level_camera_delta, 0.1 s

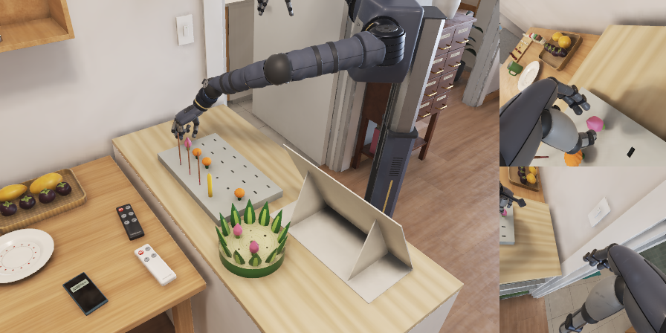R 109 504 1663, 0 100 0, -100 0 6, 96, tips 15 -12 123, 21 106 124, 4 106 125, -13 107 122, -28 104 102. L -222 863 1339, 0 100 0, 99 0 16, 31, tips 15 -24 125, 24 -69 125, 6 -70 125, -10 -40 66, -21 -39 59. Base. Camera 959, 1 60 80, 100 -2 0

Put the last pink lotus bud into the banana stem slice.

R500500500 L500517500500500500499t500501500i500501500m500500500r500500500l500500500 B500500500
